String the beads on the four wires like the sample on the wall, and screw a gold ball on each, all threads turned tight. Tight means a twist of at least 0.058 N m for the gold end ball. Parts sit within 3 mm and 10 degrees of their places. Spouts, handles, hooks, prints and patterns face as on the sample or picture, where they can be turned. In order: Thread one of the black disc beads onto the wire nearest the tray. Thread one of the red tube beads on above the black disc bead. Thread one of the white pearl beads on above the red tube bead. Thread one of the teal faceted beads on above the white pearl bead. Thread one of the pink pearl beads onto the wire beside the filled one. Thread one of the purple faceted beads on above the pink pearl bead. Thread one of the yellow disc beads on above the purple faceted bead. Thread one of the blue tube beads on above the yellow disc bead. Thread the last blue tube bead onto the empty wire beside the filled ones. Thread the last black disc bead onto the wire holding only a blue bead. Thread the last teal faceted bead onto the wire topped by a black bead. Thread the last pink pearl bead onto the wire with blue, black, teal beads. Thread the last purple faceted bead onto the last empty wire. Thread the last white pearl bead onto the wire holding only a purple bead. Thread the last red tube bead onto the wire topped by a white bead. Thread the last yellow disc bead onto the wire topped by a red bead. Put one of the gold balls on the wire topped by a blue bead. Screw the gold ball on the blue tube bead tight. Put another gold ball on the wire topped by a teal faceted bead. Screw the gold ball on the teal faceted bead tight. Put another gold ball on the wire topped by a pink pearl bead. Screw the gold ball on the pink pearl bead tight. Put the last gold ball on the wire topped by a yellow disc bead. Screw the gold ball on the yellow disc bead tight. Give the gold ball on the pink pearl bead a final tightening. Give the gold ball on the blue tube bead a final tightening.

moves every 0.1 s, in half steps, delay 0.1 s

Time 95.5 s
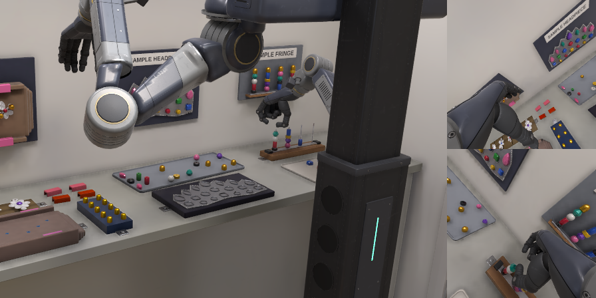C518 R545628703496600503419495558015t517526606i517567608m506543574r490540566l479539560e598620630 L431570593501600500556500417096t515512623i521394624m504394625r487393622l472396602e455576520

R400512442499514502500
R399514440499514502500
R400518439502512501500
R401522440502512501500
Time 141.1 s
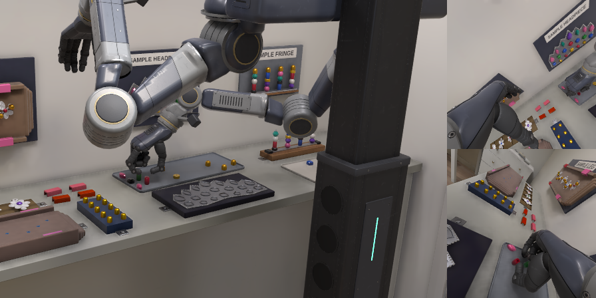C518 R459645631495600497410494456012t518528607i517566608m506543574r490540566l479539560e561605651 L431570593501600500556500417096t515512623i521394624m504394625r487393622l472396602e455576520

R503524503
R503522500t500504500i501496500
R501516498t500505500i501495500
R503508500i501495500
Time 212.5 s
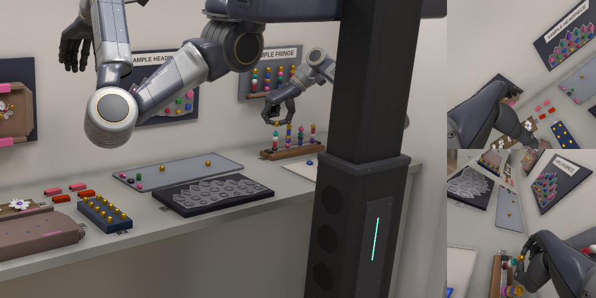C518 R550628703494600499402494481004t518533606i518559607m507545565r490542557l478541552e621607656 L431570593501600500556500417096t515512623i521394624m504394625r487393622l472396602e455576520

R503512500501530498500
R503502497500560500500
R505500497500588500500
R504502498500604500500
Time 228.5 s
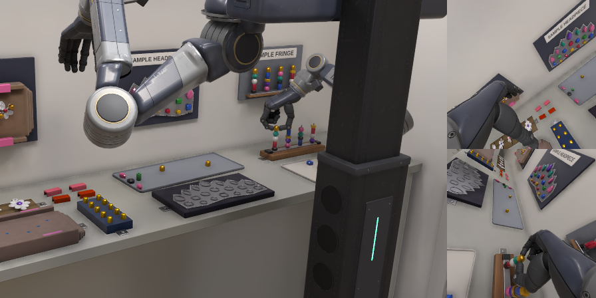C518 R550632703495600500400495494005t518530606i518558608m507543574r490540566l478539559e624608652 L431570593501600500556499417096t515512623i521394624m504394625r487393622l472396602e455576520

R505500497500606500500t500505499i501493497m500500497r500500497
R503498497500608500500t501504499m500500497r500500497l501501498
R503498497501606498500m500500497l501501498
R503500497500600497500t501504498m500500497r500500497l500500498
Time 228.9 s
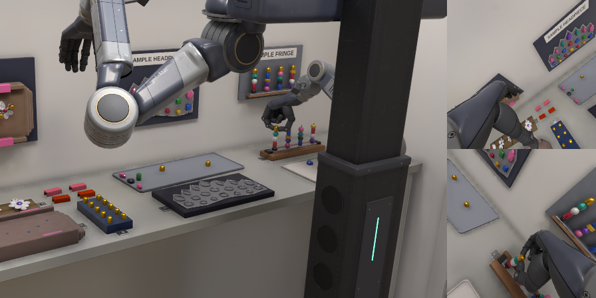C518 R551632703496600503423495563003t517533606i518558608m507543570r490540562l479539556e612619631 L431570593501600500556500417096t515512623i521394624m504394625r487393622l472396602e455576520

R501500496498594499500m500500497r500500497l500500498
R501502496498590499500
R501502496500590497500m500500497r500501498l500501498e519488579
R501502496501588498500t501502498i501495497m500500498
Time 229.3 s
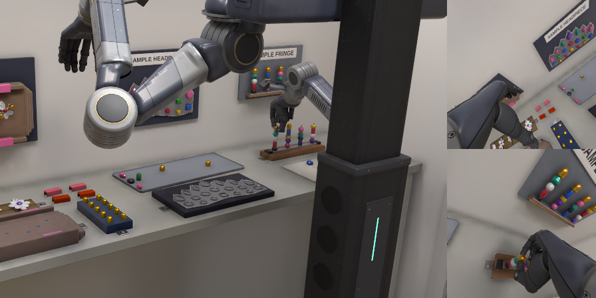C518 R552632703499600504484496599003t517533606i518558609m507543566r491540559l479540553e605620627 L431570593501600500556500417096t515512623i521394624m504394625r487393622l472396602e455576520

R501500498501582498500t500501500i500498499m500500501r500500501l500500501
R501498498500570497500t500499500i500501500
R500498500501542498500t500497501i500502500
Rt500496500i500503500
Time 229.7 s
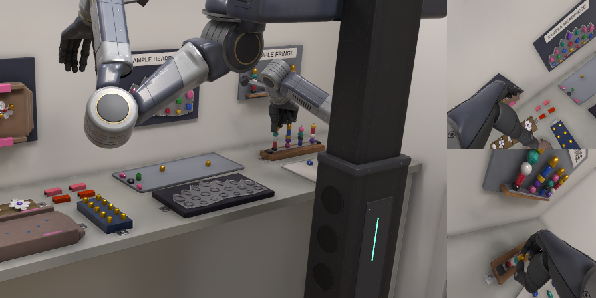C518 R552632702502600504543495590003t517533606i518559609m507543566r491540559l479540553e603617645 L431570593501600500556500417096t515512623i521394624m504394625r487393622l472396602e455576520

Rt500495502i499505500
Rt500495500i499506500m500500504r500500502l500499502
R501498498498496499500t500498499i499504499m500500506r500500504l501498503
R501500498498470499500t500500499i500502499m499500506e520506480
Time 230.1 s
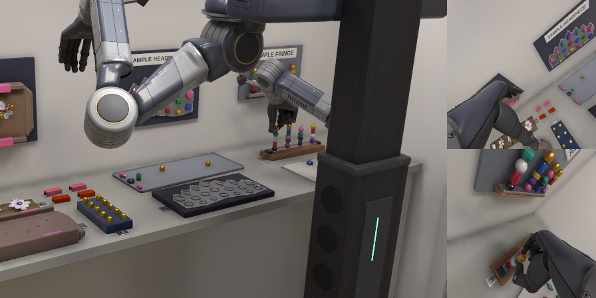C518 R552632702502600505549495587011t517527607i517564609m507543567r491540560l479540554e602616647 L431570593501600500556500417096t515512623i521394624m504394625r487393622l472396602e455576520

R503500500500440500500r499501503l500500502
R503500500499420502500m500500502r499500502l500500502
R503498500499410502500r500500502
R502498501502408501500r500500502e492512417
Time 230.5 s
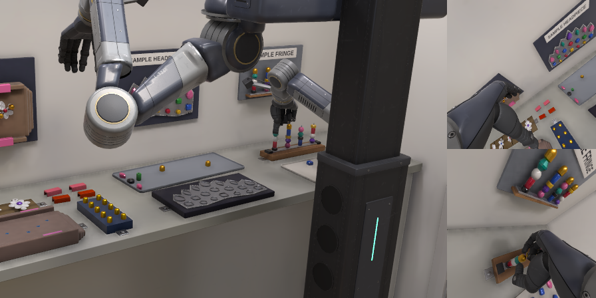C518 R552632702501600504511496599013t517527606i517566608m506543573r490540564l479539558e606619635 L431570593501600500556500417096t515512623i521394624m504394625r487393622l472396602e455576520

R499498502503408503500l500501501
R500498503502406501500t500505500i500495500l500501501
R502498504502400501500
R503500503500394500500i501495500
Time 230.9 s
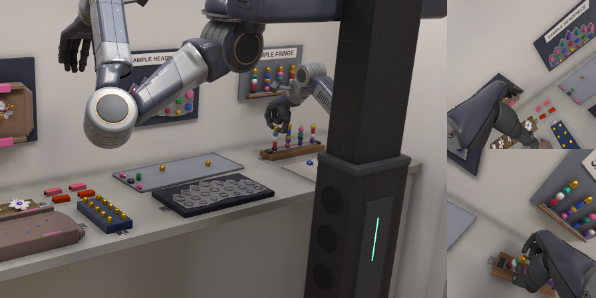C518 R551631703498600504444496582011t517528607i517566608m507543574r490540566l479539559e607620626 L431570593501600500556500417096t515512623i521394624m504394625r487393622l472396602e455576520

R503502500500390500500t500499500i500495500e587454605
R501500498499392502500t500497500i501495500
R502498501499406502500i501495500
R500498500499434502500t500500499i500499499
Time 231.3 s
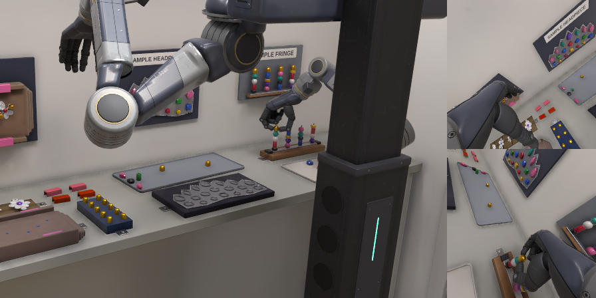C518 R551632703496600501401495515007t517530607i518560608m507543574r490540566l479539559e623611646 L431570593501600500556500417096t515512623i521394624m504394625r487393622l472396602e455576520

R503498497500494500500t500504499i500497498m500500499r500500499l500500499
R505500497500550500500t501507498i501496497m500500497r500500497l501500497
R505500497500586500500t501506498i501495497
R505498497498604499500t501506498i501493497m500500497r500500497e451550401
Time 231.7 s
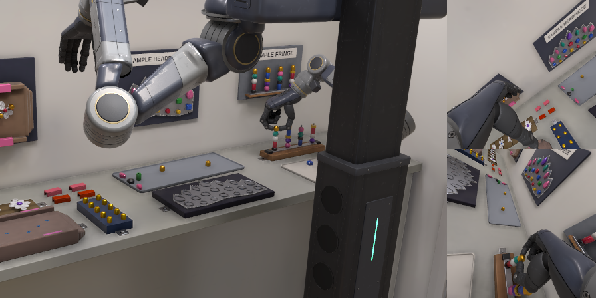C518 R551632703495600500400495506005t517531606i518558608m507543573r490540565l479539558e624610649 L431570593501600500556499417096t515512623i521394624m504394625r487393622l472396602e455576520

R503498497500610500500m500500497r500500497l501500498
R503498497501608498500m500500497l500500498
R503498497501600498500m500500497r500500497l500500498
R501500496500594497500m500500497r500500497l500500498
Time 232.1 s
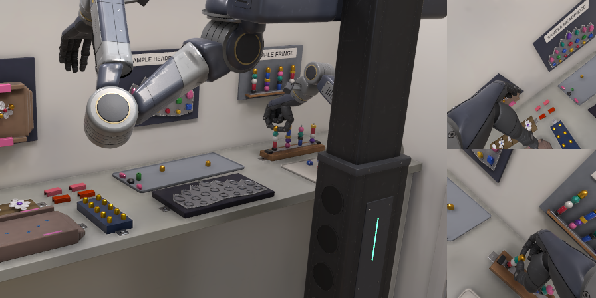C518 R551632703497600503436495576003t517533606i518559608m507543569r490540561l479539555e609620627 L431570593501600500556500417096t515512623i521394624m504394625r487393622l472396602e455576520

R501500496498590499500m500500497l500501498
R501502496500590500500m500500497r500501497l500501498
R503502497501590498500t501503498i501494497r500501499
R503498497503584497500t500501500i500498500m500500501r500500501l500499500e487478605
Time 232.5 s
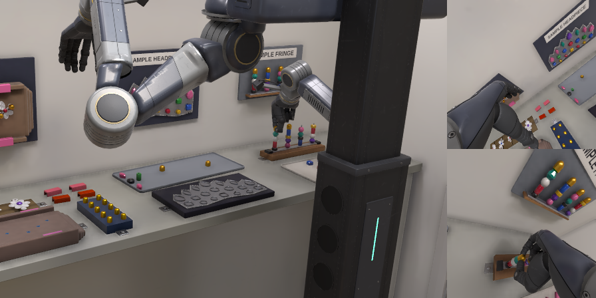C518 R552632703500600504500496600003t517533606i518559608m507543565r490540558l479540553e606620631 L431570593501600500556500417096t515512623i521394624m504394625r487393622l472396602e455576520

R501498498501572498500t500499500i500501500l500499501
R501498498500542500500t500497501i500502500
R501498498498514499500t500496501i500503500
Rt500495500i500504499
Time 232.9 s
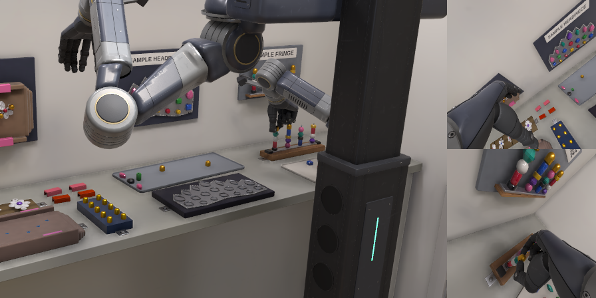C518 R552632702502600505548495587005t517532606i518560609m507543566r490540559l478539553e602616647 L431570593501600500556500417096t515512623i521394624m504394625r487393622l472396602e455576520

Ri499506499m500500504r500500502l501500502
R503500500500496500500m500500506r500500504
R502500501500472500500i499502500m499500506l500501504
R502500501500442500500m499500504r500500504l500500503
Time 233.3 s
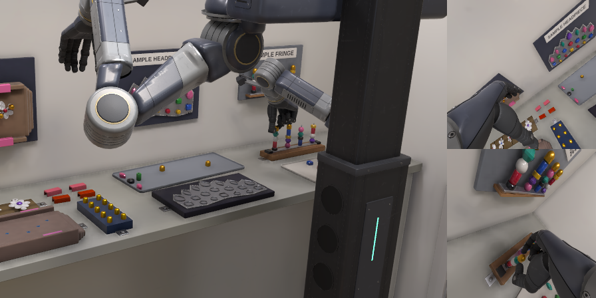C518 R552631702503600504548495587012t517527606i517566608m507543569r491540561l479539555e602616648 L431570593501600500556500417096t515512623i521394624m504394625r487393622l472396602e455576520

R503500500499422502500m500500503l500500504e530520415
R503500500500414503500l500500502
R502498501502410501500r500500502l500500502
R499496502502408501500e494506448
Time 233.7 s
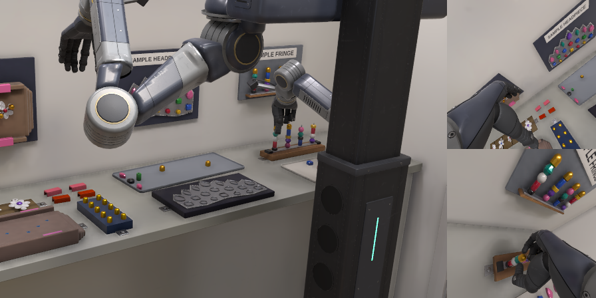C518 R552632702500600504496496600013t517527606i517566608m506543574r491540565l479539559e607620631 L431570593501600500556500417096t515512623i521394624m504394625r487393622l472396602e455576520

R499498502502406501500t500504500i500496500
R502500504502402501500t500505500i501495500e541490535
R503500503502396501500i501495500
R503500500500390500500t500503500i501495500
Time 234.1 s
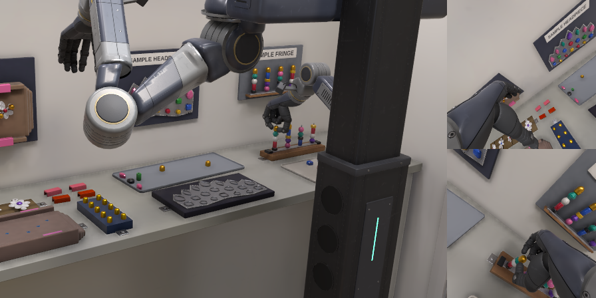C518 R551632703497600504431496572009t517530606i518564608m507543574r491540566l478539560e610619628 L431570593501600500556500417096t515512623i521394624m504394625r487393622l472396602e455576520

R503500500499390502500t500497500i501495500
R500498500499402502500i501495500
R500498500499424502500t500500499i500499499
R501498498498482499500t500504498i500497497m500501498r499500498l500500498
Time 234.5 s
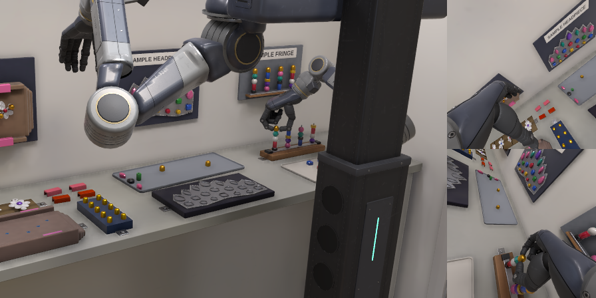C518 R551632703495600501400495502007t518529607i519559609m507543574r491540566l478539560e624609650 L431570593501600500556500417096t515512623i521394624m504394625r487393622l472396602e455576520

R504498498498542499500t500507497i500495496m500500497r500500497l501500497
R505500497500582500500m500500497
R504498495500602500500t501505498i501494497m500500497r500500497l501501497
R503498497500608500500i501493497m500500497r500500497
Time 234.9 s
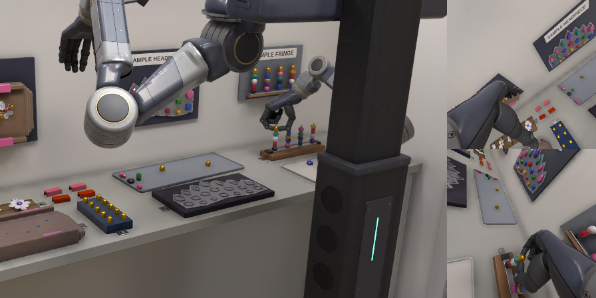C518 R551632703495600501402495521003t517533605i518558607m507543572r490540564l479539557e622613644 L431570593501600500556500417096t515512623i521394624m504394625r487393622l472396602e455576520

R501498498501608498500m500500497l500500498
R501498496501602498500m500500497r500500497l500500498
R501500496501594498500
R501500496498590499500t500504498m500500497r500500497l500501498e506498526
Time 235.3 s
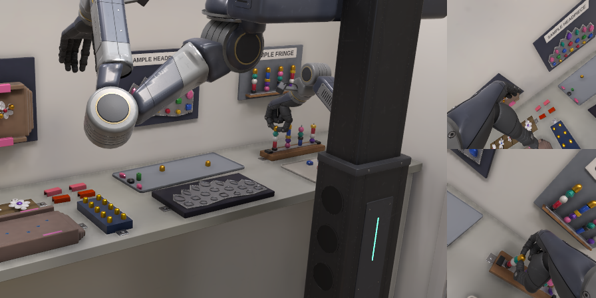C518 R552632703497600504448495585003t518533606i518559608m507543568r490540561l479540555e605620624 L431570593501600500556500417096t515512623i521394624m504394625r487393622l472396602e455576520

R501500496498590499500
R501502496501590498500t500503498i501494497m500500498l500500498
R500500497503584497500t500501499i500498499m500500501r500501500l500499500
R500498497501576498500t500499500i500501500r500500501l500500501
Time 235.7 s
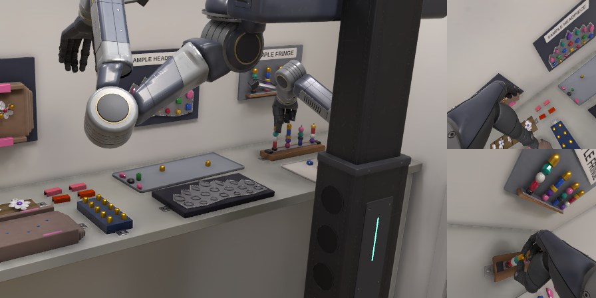C518 R552632702500600504514496599003t517533606i518559608m507544565r491540558l479541553e606619635 L431570593501600500556500417096t515512623i521394624m504394625r487393622l472396602e455576520

R501498498501548498500t500498500i500502500
R500498500498518499500t501496500i500503500l500500501
Rt500495502i499504500
Rt500495501i499506500m500500503r500500502l501499502
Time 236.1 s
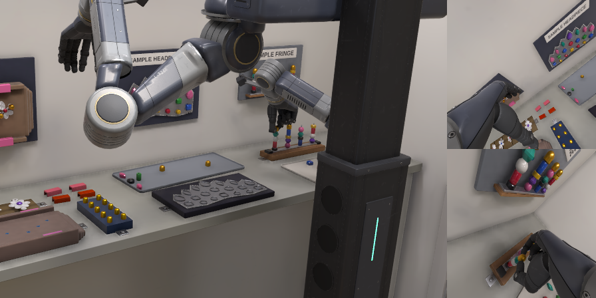C518 R552632702502600505549495587006t517531606i518561608m507544567r491540559l478540554e602616647 L431570593501600500556500417096t515512623i521394624m504394625r487393622l472396602e455576520

R504500498t500498500m500500505r500500504l501499504
R503500500500480500500i500502499m500500506e516504487
R503500500500450500500l500500504
R503500500500428500500m499500503r500500502l500500502
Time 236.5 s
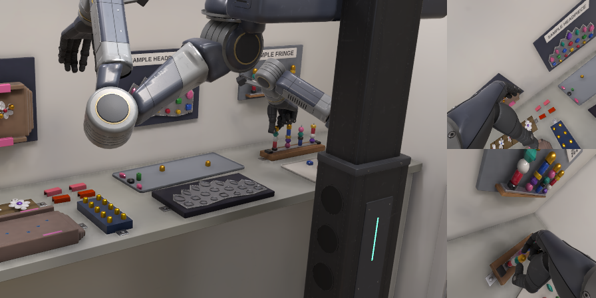C518 R552632702502600504544495590013t517527606i517567608m507543571r491540562l479539557e603616646 L431570593501600500556500417096t515512623i521394624m504394625r487393622l472396602e455576520

R503500500500416500500l500500502
R502498501502412501500r499500502e495514407
R500496503502410501500
R500496503502410501500t500501500r500500502
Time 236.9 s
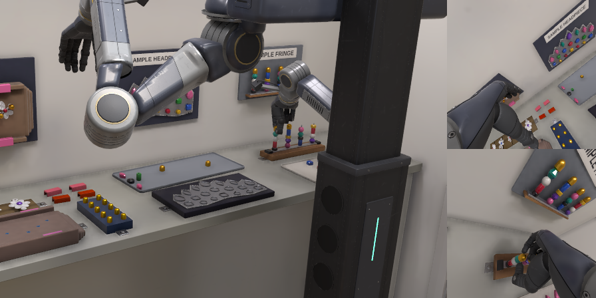C518 R552632702500600504485496599012t518527606i518566607m506543574r490540564l479539559e606620627 L431570593501600500556500417096t515512623i521394624m504394625r487393622l472396602e455576520

R502500504502406501500t500505500i500496500
R503502503500398500500e554484556
R503500500500394500500i500496500
R501498498499390502500t500498500i501495500
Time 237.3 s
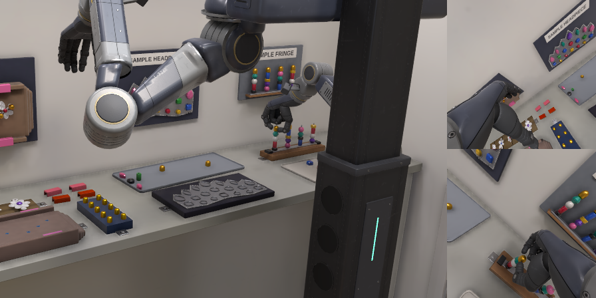C518 R551632703497600503423496563008t518531606i518564608m506543574r490540566l479539560e612619631 L431570593501600500556500417096t515512623i521394624m504394625r487393622l472396602e455576520

R503500500499396502500t500497500
R502498501499412502500i501495500
Rt500499500i499500500
R501498498500520500500t500503499i500498499m500500499r500501499l500500499
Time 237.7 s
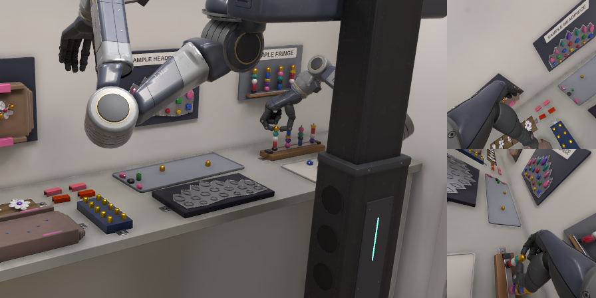C518 R551632703495600500400495492008t518529606i518560608m506543574r491540566l479539560e623608652 L431570593501600500556500417096t515512623i521394624m504394625r487393622l472396602e455576520

R504500495500570500500t500506498i500496497m500500497r500500497l500500497
R504500495500596500500t500507498i501494497l501500497e462550402
R504498498500606500500m500500497r500500497
R503498500500608500500t501505499i501494498m500500497r500500497l501501497
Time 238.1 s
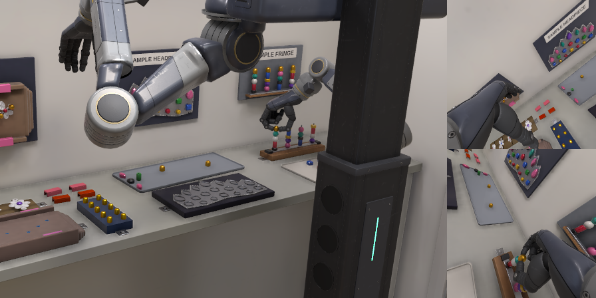C518 R551632703495600501406495533004t517532605i518559607m506543571r491540564l479539557e619615640 L431570593501600500556500417096t515512623i521394624m504394625r487393622l472396602e455576520

R504498498501604498500m500500497
R504498498501598498500t501505498i501494498m500500497r499500497
R503500497501592498500m501500497r499500497l500500498
R504502495500588497500t501505497m501500497l500500498
